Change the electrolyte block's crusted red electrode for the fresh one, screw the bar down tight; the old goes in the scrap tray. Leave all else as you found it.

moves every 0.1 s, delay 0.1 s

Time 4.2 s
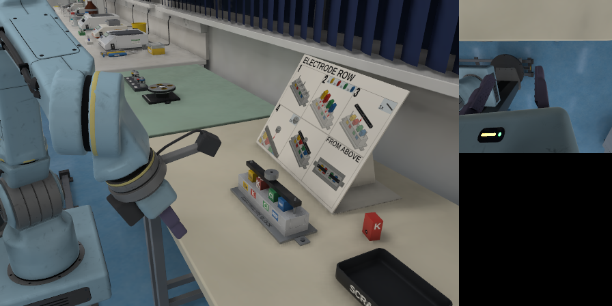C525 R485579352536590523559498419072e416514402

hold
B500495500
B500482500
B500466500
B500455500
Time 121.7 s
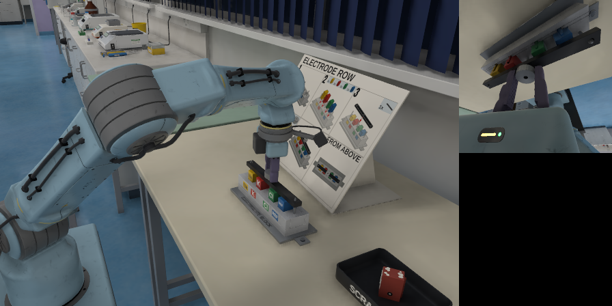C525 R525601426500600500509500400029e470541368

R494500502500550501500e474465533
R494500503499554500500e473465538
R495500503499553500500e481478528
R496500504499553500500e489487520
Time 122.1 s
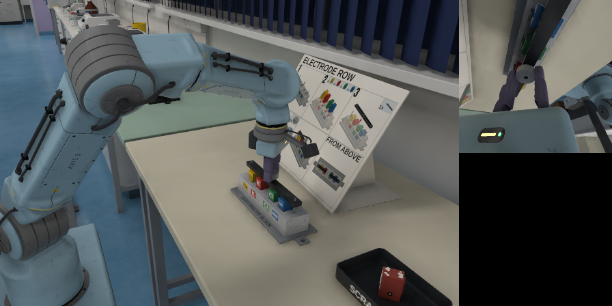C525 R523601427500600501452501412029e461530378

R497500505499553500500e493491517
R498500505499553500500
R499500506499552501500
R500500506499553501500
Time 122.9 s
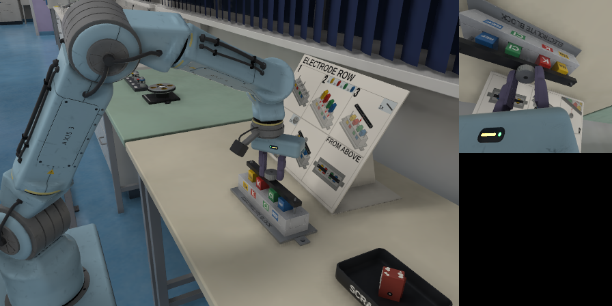C525 R522601432500600500413500549029e456523393

R505500502500553500500
R506500501499555500500
R506500500499555501500
R506500498500556501500
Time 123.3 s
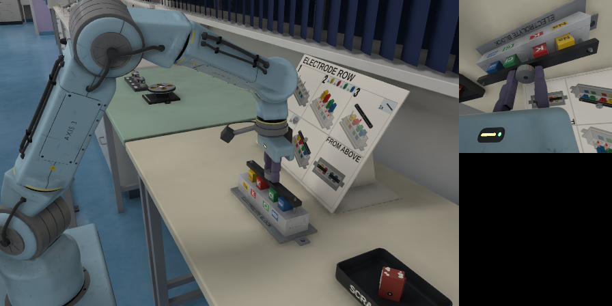C525 R525601434500600500484500599029e456523398

R506500497500555500500e501501508
R505500496499555500500
R504500495499555501500
R503500494500556501500
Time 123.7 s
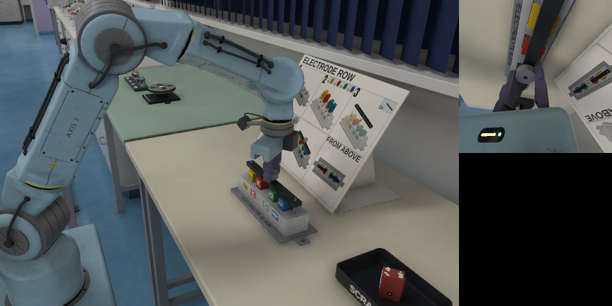C525 R527601433500600500553500585029e456523403

R502500493500555501500
R501500493499555501500
R499500493499555501500e497498506
R498500493499555501500e496498505
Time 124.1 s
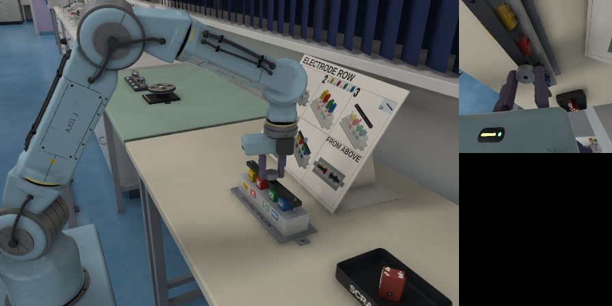C525 R529601431500600500599500517029e455522407

R497500493500555501500e495497507
R496500494500554501500e494497508
R495500495500554501500e494497507
R494500496500554501500e493497507
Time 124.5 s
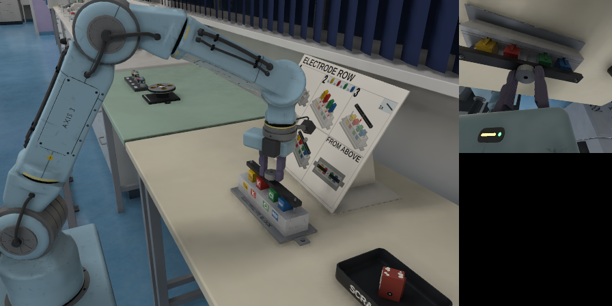C525 R528601427501600500573500432029e453521410

R494500497500552501500e493498507
R495500498500541501500e495498506
R496500499500530500500
R498500500500516500500
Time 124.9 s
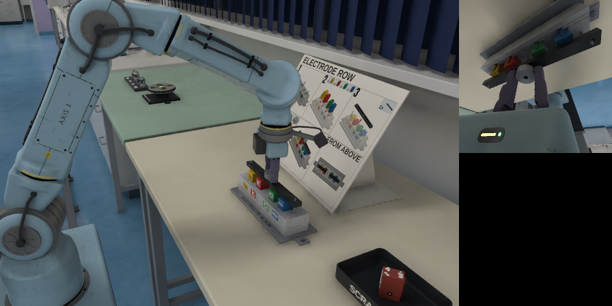C525 R525601426500600500509500400029e450520413

R499500500500506500500
hold
R500500499
R500500499500500500511
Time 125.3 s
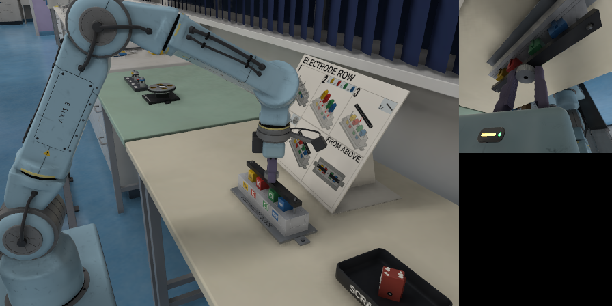C525 R525601426500600500494500400028e450520414

R500500498
R500500497500498500500
R502500498500488500500
R504500499500475500500
